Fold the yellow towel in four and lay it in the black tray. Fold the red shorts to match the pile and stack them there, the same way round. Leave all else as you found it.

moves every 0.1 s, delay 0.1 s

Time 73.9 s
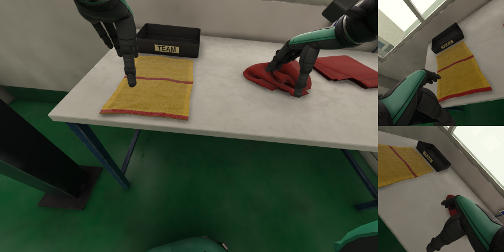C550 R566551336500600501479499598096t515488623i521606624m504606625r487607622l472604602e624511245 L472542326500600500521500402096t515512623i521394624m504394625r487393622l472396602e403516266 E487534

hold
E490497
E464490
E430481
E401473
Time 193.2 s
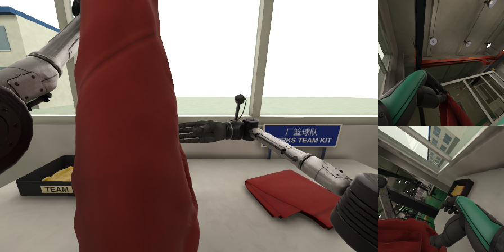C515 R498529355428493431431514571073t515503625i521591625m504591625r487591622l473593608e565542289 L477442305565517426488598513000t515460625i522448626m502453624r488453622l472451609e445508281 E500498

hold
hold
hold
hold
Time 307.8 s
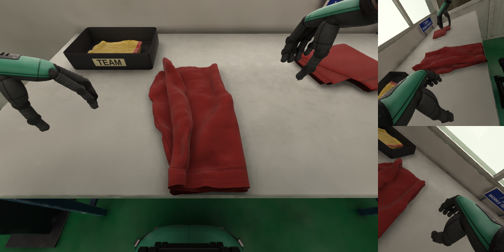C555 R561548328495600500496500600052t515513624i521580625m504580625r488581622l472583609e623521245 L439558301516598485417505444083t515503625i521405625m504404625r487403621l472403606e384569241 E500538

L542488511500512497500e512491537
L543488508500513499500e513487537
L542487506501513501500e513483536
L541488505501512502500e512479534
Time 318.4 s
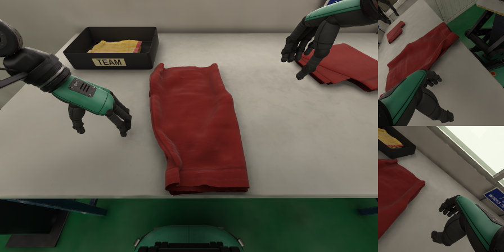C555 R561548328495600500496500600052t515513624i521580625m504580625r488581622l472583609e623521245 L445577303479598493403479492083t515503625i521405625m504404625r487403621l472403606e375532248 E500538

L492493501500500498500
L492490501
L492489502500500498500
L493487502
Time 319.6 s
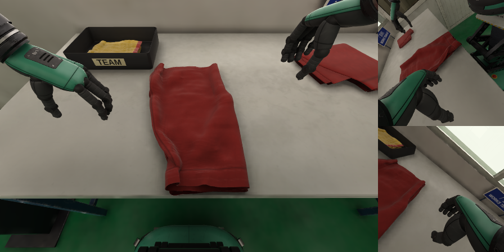C555 R561548328495600500496500600052t515513624i521580625m504580625r488581622l472583609e623521245 L439563305486599493401486493083t515503625i521405625m504404625r487403621l472403606e374530244 E500538

L500499500
hold
hold
R498501500t500497500i500503500m500503500r500503500l500503500 L502500502500498500500t500499500i500503500m500503500r500503500
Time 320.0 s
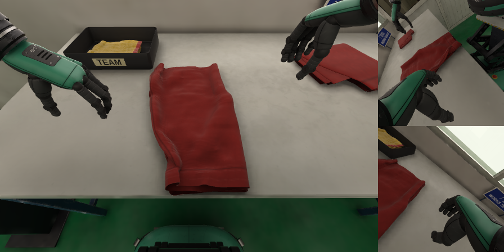C555 R561548328495600500496500600052t515513624i521580625m504580625r488581622l472583609e623521245 L439563305486599493401486492083t515503625i521405625m504404625r487403621l472403606e374529244 E500538

R496501500500500501500t500492500i500508500m500508500r500508500l501507500 L504499504500495499500t500496500i500505500m500505500r500505500l500505502
R493503500 L507499507500492499500i500505500r500505500l500506503
R490504501 L509500509500489499500t500497500i500505500m500505500r500505500l500502501
R488505501500501501500l500501500 L512500511500486498500t500497500m500504500l500503501
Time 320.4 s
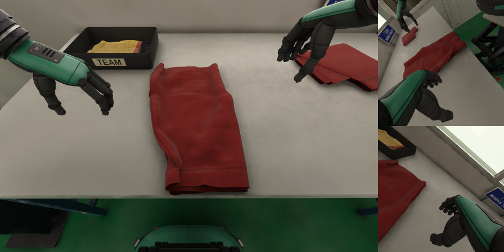C555 R559549328494600500496500600066t515506624i521587625m504587625r488588622l473590609e623521245 L441562307488599492402487485075t515499625i521409625m504408625r488408621l472407608e374529245 E500538

R487506501 L513500512501484498500t500497500
R486507501 L514500512501484498500t500497500r500501500
R486507501500500501500e496496509 L515500512500484498500t500499500i500501500
R486507501e497496508 L515500512500484498500t500493500i500505500m500502500
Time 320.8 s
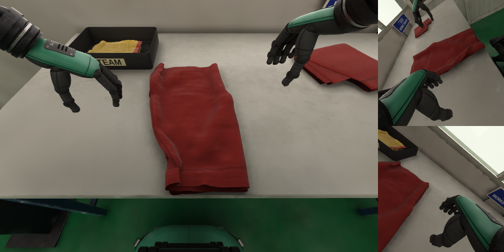C555 R553551328493600500497500600068t515505624i521588625m504588625r488588622l472590609e621520249 L446563312492599490407489464069t515496625i521412625m504412625r488411621l472410609e375529247 E500538

R486507502500501501500e496496508 L515500512500484498500t500501500i500501500m500501500
R485508501500501501500 L515500512500484498500t500495500i500502500m500502500
R485508501 L515499512501484498500t500502500i500497500m500499500
R485509501500501501500 L516500511501484498500
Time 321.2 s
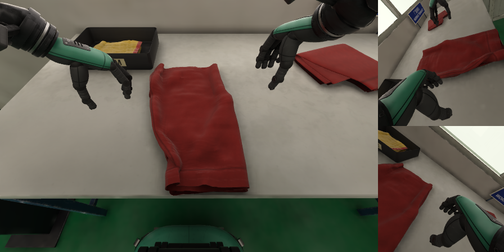C555 R547555329492600500498500600068t515505624i521588625m504588625r488588622l472590609e620519253 L453563317498599488418491444064t515493625i521414625m504413625r488411621l472410609e376529251 E500538

R486509502 L516500511501483498500
R485509502500501501500 L516500511500483498500
R485509502 L516500511500484498500
R485509501500500502500 L517500511501484499500
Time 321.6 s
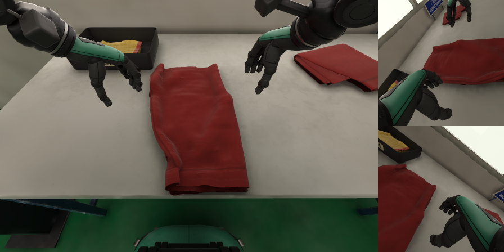C555 R541559330491600500499500600068t515505624i521588625m504588625r488588622l472590609e617519257 L459563322503599489433494426067t515494625i521412625m504412625r488411621l472410609e378529255 E500538

R485510501 L518501511501484499500e508495515
R483510502 L520502511501484499500
R481509502e489498515 L522504511501484499500
R480509503501501501500e488494514 L523506512502484499500
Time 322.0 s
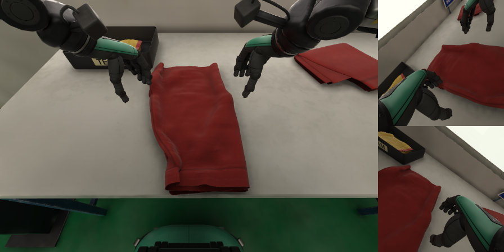C555 R534562331489599499499500600068t515505624i521588625m504588625r488588622l472590609e614519262 L467563326507599491451495413067t515494625i521412625m504412625r488411621l472410609e381528261 E500538

R480510502e488497514 L523508512502483499500
R482511502 L521511510502483499500
R484513502 L519512508502484499500
R488515502 L514514506502484499500
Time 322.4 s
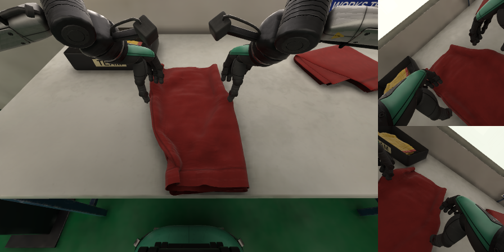C555 R527567332488599500500500600068t515505624i521588625m504588625r488588622l472590609e610518268 L476568331510599495473498404067t515494625i521412625m504412625r488411621l472410609e388528270 E500538

R492517501500500501500 L509516504501485499500
R497520499 L504519501501491499500
R499522499 L501522499
R500520499 L500521499500499500500
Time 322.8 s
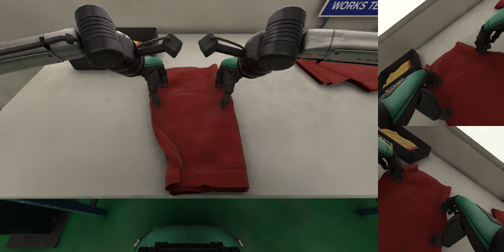C555 R524575333488599500500500600068t515505624i521588625m504588625r488588622l472590609e607521271 L480575333512599498489500401067t515494625i521412625m504412625r488411621l472410609e392530275 E500538

R500515500 L500516500
R500509499 L500508500
hold
R500500499 L500500499
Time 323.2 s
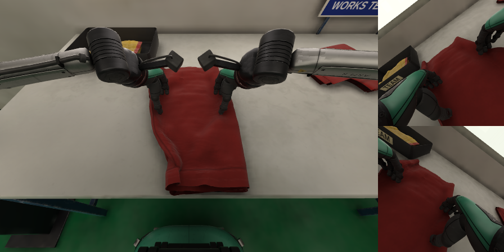C555 R524580333488599500500500600068t515505624i521588625m504588625r488588622l472590609e607524271 L480580333512599498490500401067t515494625i521412625m504412625r488411621l472410609e392533275 E500538

hold
hold
R500502500 L500502500
R500505500 L500505500
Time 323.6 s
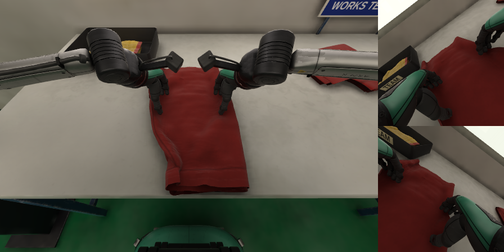C555 R524580333488599500500500600068t515505624i521588625m504588625r488589622l472590609e607524271 L480580333512599498490500401067t515494625i521412625m504412625r488411621l472410609e392533275 E500538

R500507500 L500507500
R500507500 L500506500
L500504500
Rt500501500
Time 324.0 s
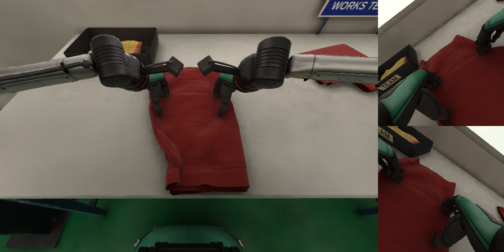C555 R524583333488599500500500600068t515505624i521588625m504588625r488589622l472590609e607525272 L480583333512599498490500401067t515494625i521412625m504412625r488411621l472410609e392534275 E500538

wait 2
L500501500t500500499
L500502500
hold
L500502500
Rt500502501m500499501
Lm500499500
Rt500504500i500497500m500497500r500497500l500498500 Lt500495500i500503500m500502500r500503500l500504501
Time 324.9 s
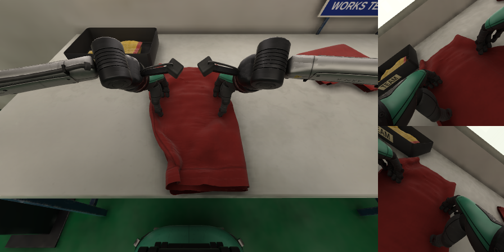C555 R524583333488599500500500600068t515505625i521588625m504588625r488589622l472590609e607525272 L480583333512599499490500401068t515495624i521412625m504412625r488411621l472410609e392535275 E500538

R500501500i500495500m500495500r500495500l500495500 L500502500t500493500i500505500m500505500r500505500l500507501
R500502500i500495500l500495500 L500503500i500505500r500505500
Rt500504500i500495500m500495500r500495500l500495500 Lt500494500i500505500m500505500r500505500l500504500
R500502500t500505500i500495500m500495500r500495500l500495500 L500503499t500495500i500505500m500505500r500505500l500503499
